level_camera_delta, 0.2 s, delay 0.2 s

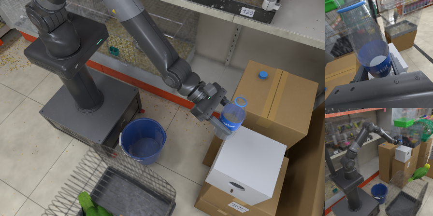R 194 605 297, 74 40 -54, -59 1 -81, 57. Camera 1579, -2 86 50, 100 2 0

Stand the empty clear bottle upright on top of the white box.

R581523441498500498494
